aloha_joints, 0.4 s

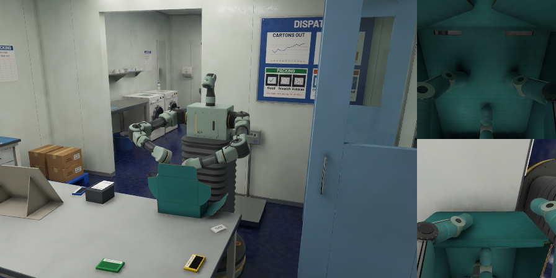R joints 83 24 -103 91 -123 88 68, 509 -98 856, 0 0 -100, -91 42 0, 77, tips 0 -29 147, 61 35 146, -35 19 147. L joints 79 16 -105 83 -123 84 81, 511 55 818, -1 0 -100, 81 59 -1, 56, tips 0 37 147, 31 -18 147, -31 -18 147. Torso joints 399. Base. Camera 1930 635 1619, -91 -31 -26, -32 95 1
[1.387, 0.282, -1.836, 1.453, -2.138, 1.469, 1.420, 0.40, 0.000, 0.037, 0.147, 0.031, -0.018, 0.147, -0.031, -0.018, 0.147, 1.443, 0.416, -1.798, 1.591, -2.152, 1.535, 1.194, 0.54, 0.000, -0.029, 0.147, 0.061, 0.035, 0.146, -0.035, 0.019, 0.147, 0.399, 0.000, 0.000, 0.000]

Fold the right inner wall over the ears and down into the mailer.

[1.373, 0.277, -1.842, 1.443, -2.150, 1.457, 1.428, 0.41, 0.000, 0.037, 0.146, 0.029, -0.019, 0.148, -0.036, -0.020, 0.149, 1.415, 0.397, -1.803, 1.527, -2.152, 1.511, 1.163, 0.47, 0.000, -0.033, 0.147, 0.043, 0.025, 0.146, -0.034, 0.020, 0.147, 0.398, 0.000, 0.000, 0.000]
